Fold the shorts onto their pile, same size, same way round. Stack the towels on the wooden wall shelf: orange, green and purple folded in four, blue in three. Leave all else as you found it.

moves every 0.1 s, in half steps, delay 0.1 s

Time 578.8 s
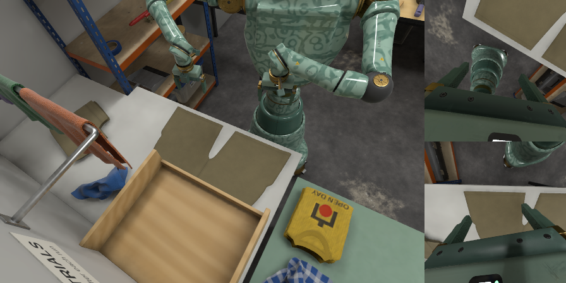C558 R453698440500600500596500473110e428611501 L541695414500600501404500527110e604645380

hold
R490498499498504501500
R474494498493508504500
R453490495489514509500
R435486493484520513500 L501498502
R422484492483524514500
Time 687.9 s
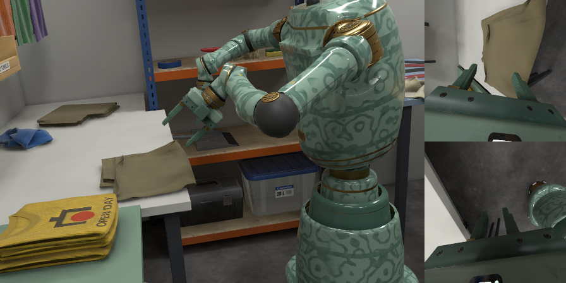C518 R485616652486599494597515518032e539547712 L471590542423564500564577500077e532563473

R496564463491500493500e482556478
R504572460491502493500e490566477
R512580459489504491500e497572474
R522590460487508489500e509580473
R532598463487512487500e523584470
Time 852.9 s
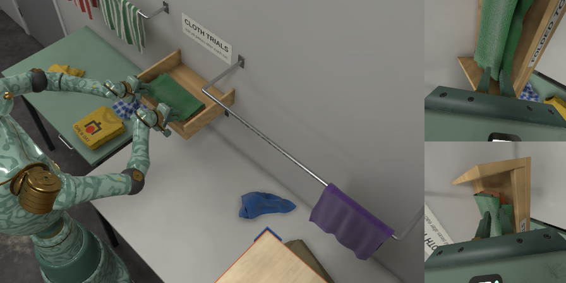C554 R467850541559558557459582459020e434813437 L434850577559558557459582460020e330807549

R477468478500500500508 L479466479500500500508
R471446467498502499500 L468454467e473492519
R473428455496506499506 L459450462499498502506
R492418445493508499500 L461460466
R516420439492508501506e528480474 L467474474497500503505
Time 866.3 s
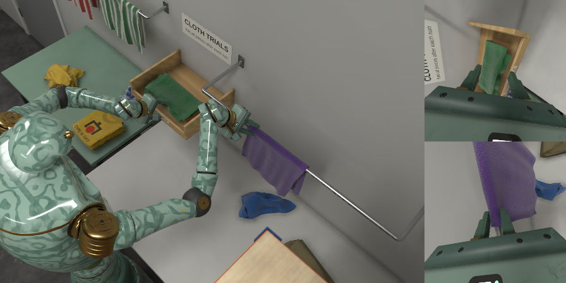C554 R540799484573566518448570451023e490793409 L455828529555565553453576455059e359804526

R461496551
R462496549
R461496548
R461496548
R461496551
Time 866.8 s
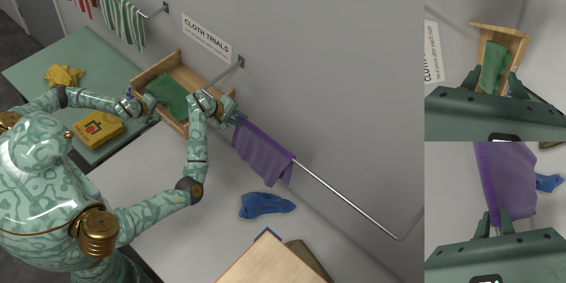C554 R529799495573566518448570451023e483792420 L455828529555565553453576455059e359804526

R461496551
R461496548e477480533
R462494549
R462496549
R461494548
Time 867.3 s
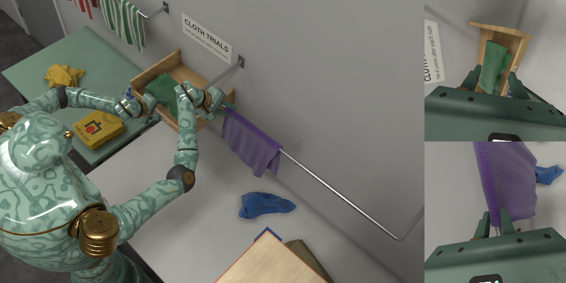C554 R520800505573567518448570450023e477788427 L455828529555565553453576455059e359804526

R461494548
R464494548
R470494540
R478494531
R490494521
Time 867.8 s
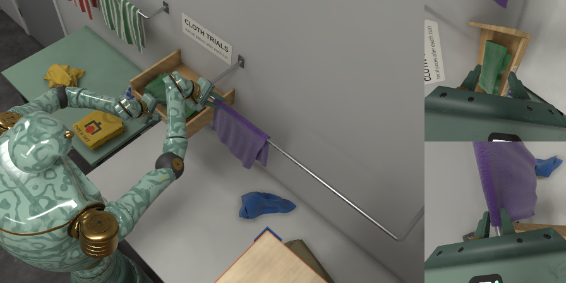C554 R509800515572567518448570450023e468783436 L455828529555565553454576455059e359804526

R498494511
hold
hold
hold
hold
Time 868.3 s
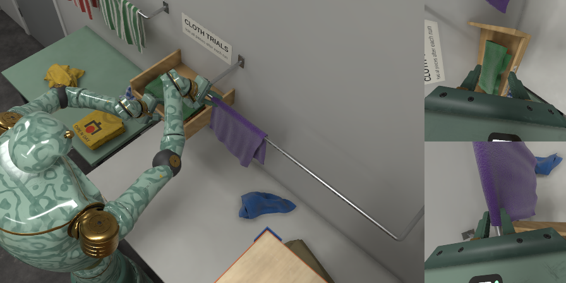C554 R508800516572567518448570450023e467783436 L455828529555565553453576455059e359804526

hold
hold
R500500503500500500500
hold
hold
hold
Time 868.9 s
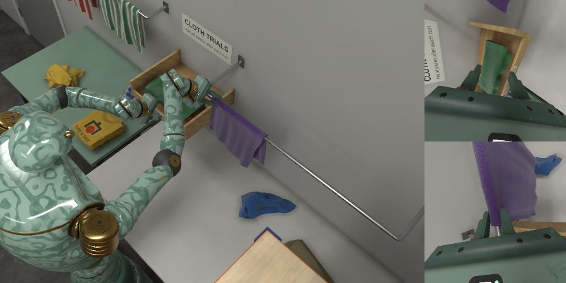C554 R508800516572567517448569450023e467783436 L455828530555565553453576455059e359804526

R500500500500500500500
hold
hold
hold
hold
hold
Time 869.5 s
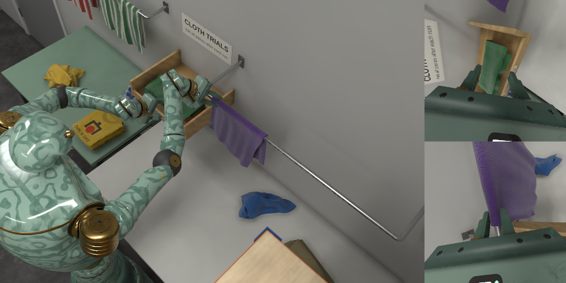C554 R508800516572567517448569450023e467783436 L455828530555565553453576455059e359804526

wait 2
R502496504503500497515
R503492508505498497500
R503492508505498497500
R499494502503498500511
R487490497500500500500
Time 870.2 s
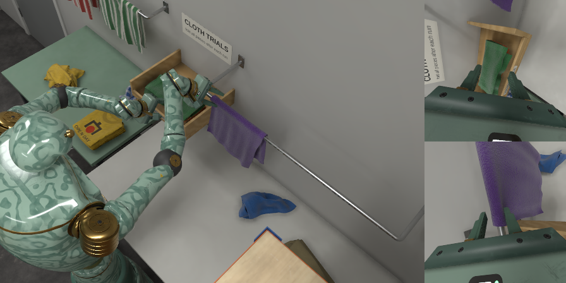C554 R509799517573565520450572451048e467783436 L455828530555565553453576455059e359804526

R479482490500500500507
R484472476506496500500 L503492497
R500468455508494499504 L507486495
R517472441511492499500 L514478493
R529482436511492499500 L519472490501500498500
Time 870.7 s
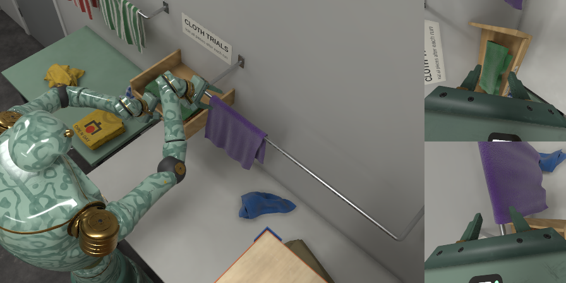C554 R507793511573564525452574453060e471788432 L456826529555565553454576455059e360804526

R534490437511490499500 L529464485503500497500
R536494441508490499500 L537460482504500495500
R536496444508490499500 L544456474505500494500
R537496445510490501500 L548454473505500494500
R536498446510490501500 L550454470504500495500
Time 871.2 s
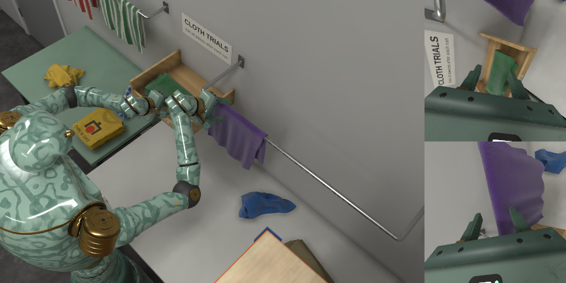C554 R517791494570560539456579457060e484799413 L467815524557561555457580458059e372801523

R535498451508492499500e535512435 L553456469504500495500
R531496455508492499500e531506440 L552456471504500495500
R531498458508492499500 L552456471504500495500
R533498459508492499500 L552458471505500494500
R534498461510492501500 L555460471505500494500
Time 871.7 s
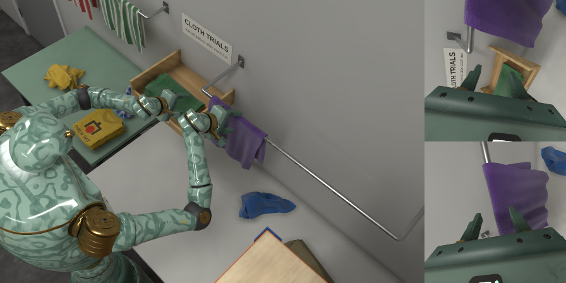C554 R525790484567556548460582460060e491802400 L479805517559557557459582460059e384797518

R534500464510490501500 L556462472504500495500
R534500466510490498500 L558464473504500495500
R533504471508492497500 L559466475504500495500
R531506474507492498500 L559468477505502497500
R523506480507494498500 L548474481505502497500
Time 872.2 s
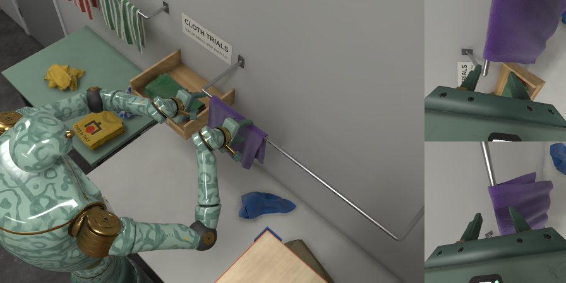C554 R535791474563551558464586465060e495804382 L496795510561552560463585464059e400788507

R517504486506496500500 L535482488
R508502494 L517490493
L504496498500500497500
R497500500
hold
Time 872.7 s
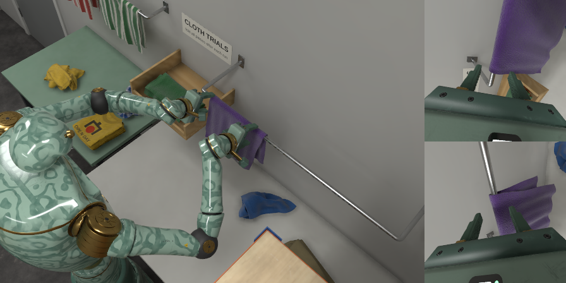C554 R538792473562549561464587466060e495804378 L501793508562550560464586465059e404785503

hold
hold
hold
R499500502
hold
hold
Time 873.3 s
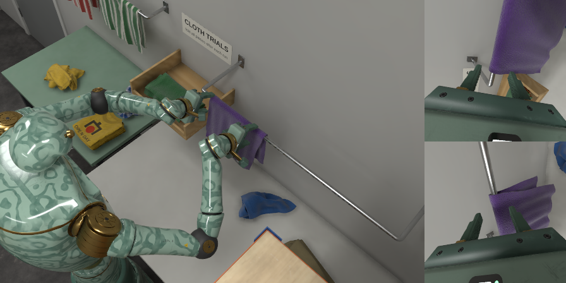C554 R538792472562549561464587466060e495804378 L501793508562550560464587465059e404785504

R498500499
hold
R500504497499498502512 L501504498497500503513
R503514497493498508500 L505512497493500508500
R505526497487500512525 L511524496488500514524
R508538499481502518500 L514534499483500520500
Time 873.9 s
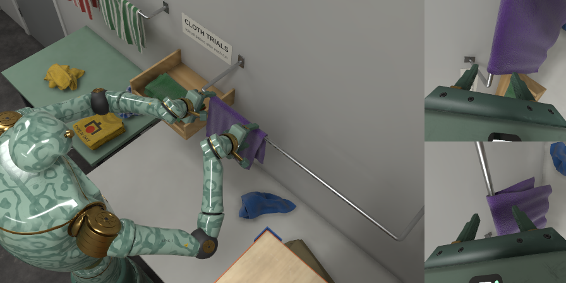C554 R538794472560553560462585463086e496804378 L502794508560554559461584462087e404785503

R512542505483500517503 L515540505484500515500
R513540509491500511500 L515538510491500508500
R512534510 L512534510497500503504
R509526511 L509524508
R505516507 L505516504
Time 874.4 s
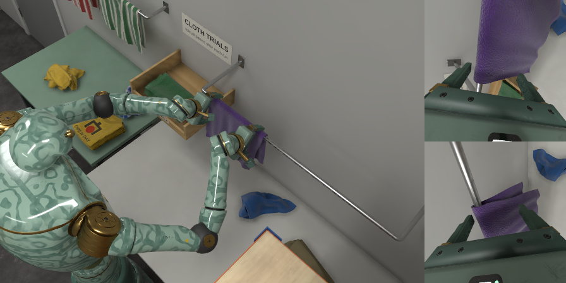C554 R541804474555564554454577456099e496803382 L506804510554565554453576455100e408784498

R500508500 L499510502
R497506497 L496506499e498498506
R495504496 L495504496
hold
R497502497 L497502497
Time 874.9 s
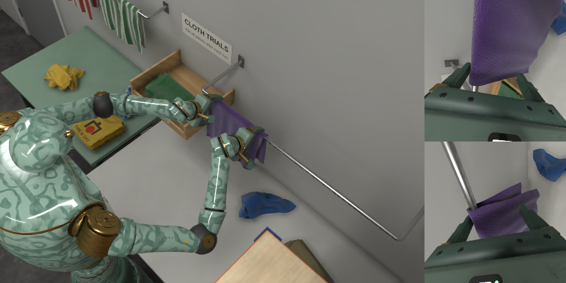C554 R541807474555564554454577456099e495804382 L506806510555564554454577455100e407785499

hold
L498500499
hold
hold
hold
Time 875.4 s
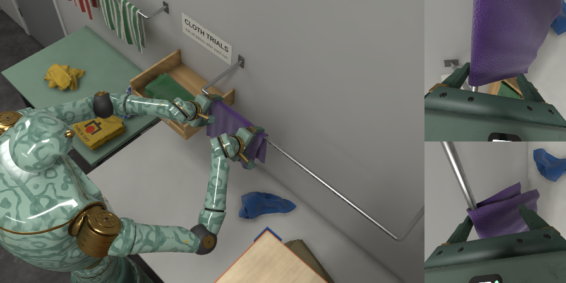C554 R541807474555564554454577456099e495804381 L506807510555564554454577455101e407785499

hold
hold
hold
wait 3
R498504499497500500500 L498500499
R500506500 L500502500498502499500
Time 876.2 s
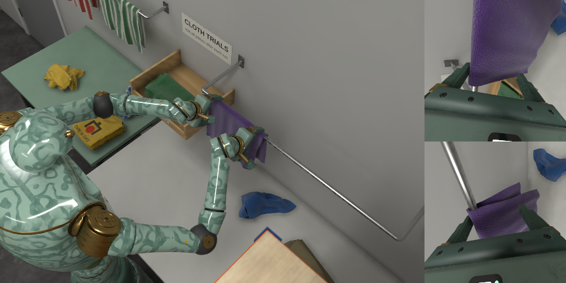C554 R541807474555564554454577456099e495804381 L506807510555564554454577455101e407785499

R503510505 L503506503
R506514508 L505508504
R509514508 L506508505
R509514505 L506508505
R508514507 L506508505
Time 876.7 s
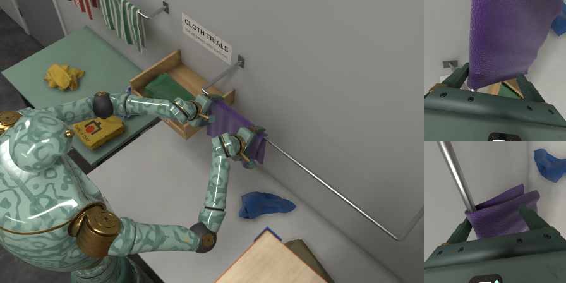C554 R543809476555564554454577455099e495804383 L507808511555564553454577455101e407785499

R509514508 L506508505
R509516508 L506508505
R508514507 L506508505
R506512505 L505506504
R505508504 L503502503
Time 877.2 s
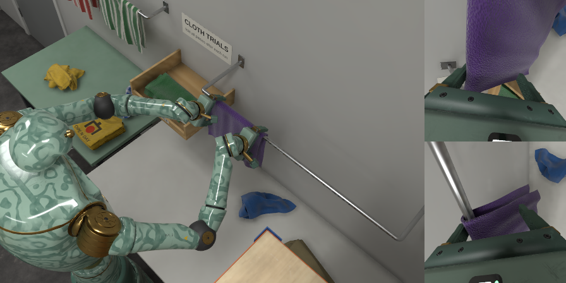C554 R545812478555564554454577455099e494804385 L509810513555564553454577455101e408785497

R505502504 L505496504
R506492505499500502497 L506490505500500500497
R503478503 L505478504
R500464500500500500497 L503468503500500500497
R493456496 L499462502
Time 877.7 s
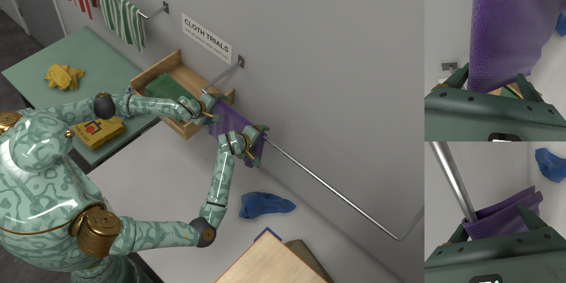C554 R547811480554565553454576454096e495803387 L511809514555564553454577455098e409783496

R491454495500500500497 L496460499500500500497
R494460495 L497466500
R497470497500502500497 L502476501500500500497
R500484500 L502486501
R500494500500500500497 L500494500501500498497
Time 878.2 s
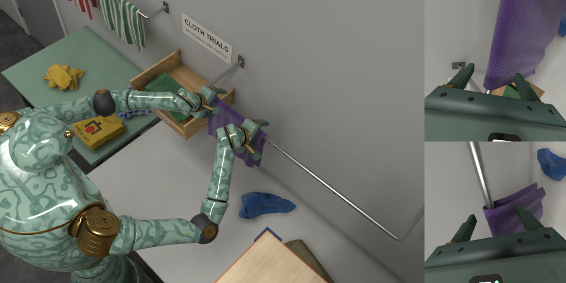C554 R546800479555565553454576455087e496799388 L511800514555565553454576455089e410779496

hold
R498498499500500500497 L498500499500500500497
hold
R498500499500500500497 L498498499500500500497
hold
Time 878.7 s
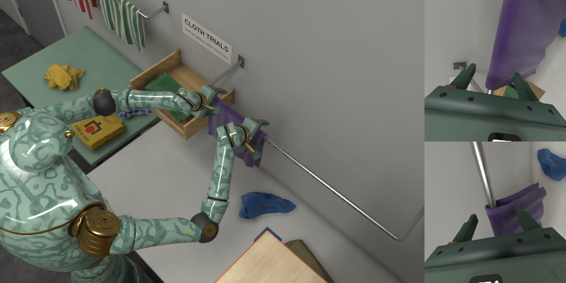C554 R546800479555565553453576455081e496799389 L511800514555564553454577455083e410778496

R498500499501500498497 L499498502500500500497
hold
R500498500500500500497 L498498499500500500497
R500498500
R497500500500500500497 L498500499500500500497
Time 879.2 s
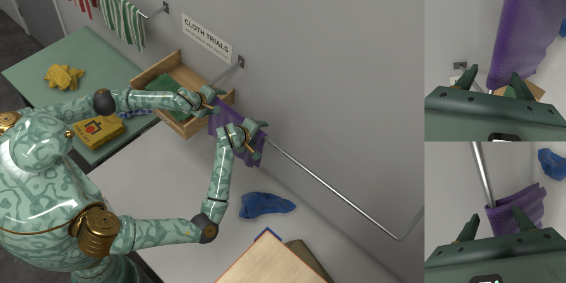C554 R546800479555564553454576455072e496799388 L511799514555564553454577455074e410778496

R497500500
R498498499500500500497 L498500499500500500497
hold
R498498499500500500497 L500498500500500500497
hold
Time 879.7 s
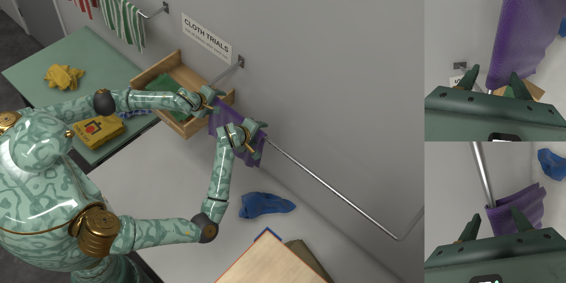C554 R546800479555565553454576455063e496799388 L511800514555564553454577455064e410778496

R500500500500500500497 L498498499500500500497
hold
R498498499500500500497 L497500500500500500497
R498498499
R498498499500500500497 L500498500500500500497
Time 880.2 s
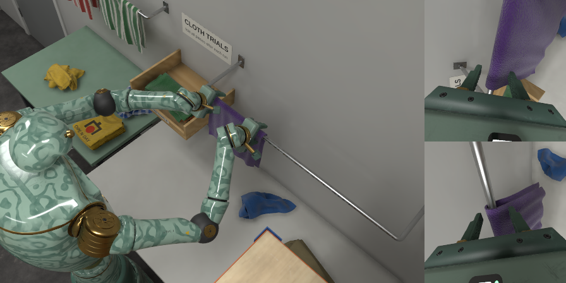C554 R546800479555565553454576455057e496799388 L511799514555564553454576455059e410778496

L500498500
R499500502500500500497 L498498499500500500497
hold
R497498500500500500497 L498500499500498500497
R498498499
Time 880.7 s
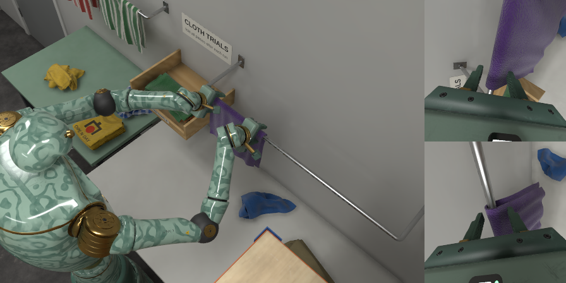C554 R546800479555565553453576455051e496799389 L511799514555565553454576455053e410778496

hold
hold
hold
hold
hold
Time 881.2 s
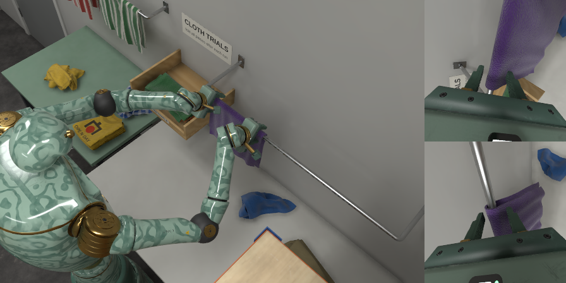C554 R546800479555565553453576455048e496799388 L511800514555565553454576455050e410778495

hold
R498498499500500500497 L500498500500502500497
hold
R498498499500500500497 L497498500500500500497
hold
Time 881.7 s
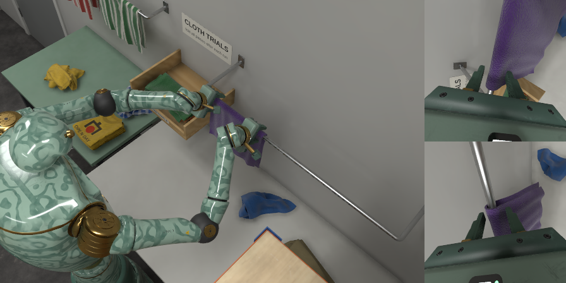C554 R546800479555565553453576455042e496799388 L511799514555565553453576455043e410778496

R498500499500500500497 L498500499500500500497
hold
R499498502500500500497 L500500500501500498497
hold
R498498499500500500497 L497498500500500500497
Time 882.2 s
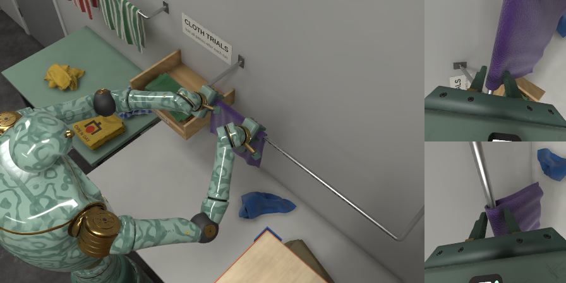C554 R546800479555565553453576455036e496799388 L511800514555564553454577456038e410778496

R498500499
R498500499501500498497 L498498499500500500497
hold
R498498499500500500497 L500500500500500500497
hold
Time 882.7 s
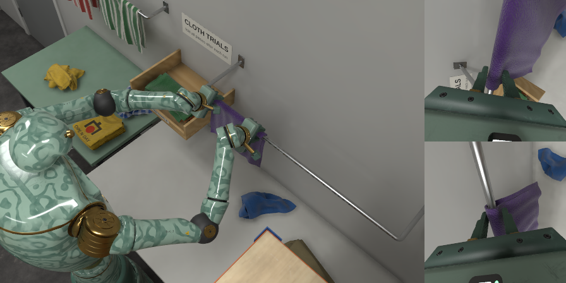C554 R546800479555564553454576455027e496799388 L511800514555564553454577455029e410778496

R500498500500500500497 L498498499500500500497
L498498499
R498500499498500499497 L498498499500500500497
hold
R498500499500500500497 L498500499500500500497
